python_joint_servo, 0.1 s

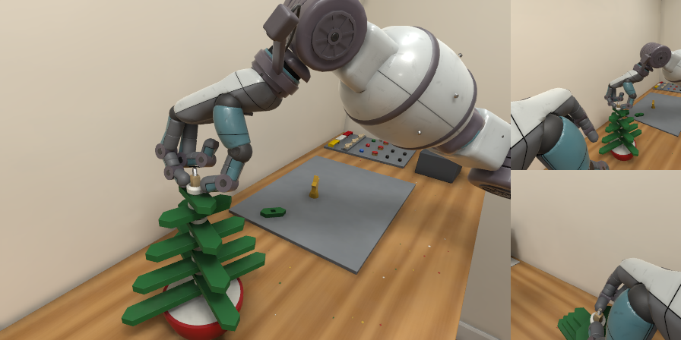R joints 103 26 -54 101 63 -79 53, 774 80 227, -13 36 -93, 95 32 -1, 8, tips 24 37 133, 26 75 136, 9 55 85. L joints 107 91 -56 126 110 -49 21, 585 302 323, 6 -48 -87, -91 32 -25, 19, tips 22 -30 153, 23 -85 154, 9 -55 93. Torso joints 361. Base. Camera 463 260 426, 66 -61 -43, -67 -74 2
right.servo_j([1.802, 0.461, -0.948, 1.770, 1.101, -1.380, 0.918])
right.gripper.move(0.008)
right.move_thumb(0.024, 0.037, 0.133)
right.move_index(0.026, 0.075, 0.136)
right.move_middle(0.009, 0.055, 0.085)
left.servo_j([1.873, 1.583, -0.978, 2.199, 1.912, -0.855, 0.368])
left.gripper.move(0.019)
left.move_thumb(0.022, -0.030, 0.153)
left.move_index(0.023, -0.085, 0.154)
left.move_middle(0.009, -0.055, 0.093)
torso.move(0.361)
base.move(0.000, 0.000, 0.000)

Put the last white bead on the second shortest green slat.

right.servo_j([1.801, 0.462, -0.948, 1.770, 1.101, -1.380, 0.918])
right.gripper.move(0.000)
right.move_thumb(0.024, 0.038, 0.133)
right.move_index(0.027, 0.073, 0.135)
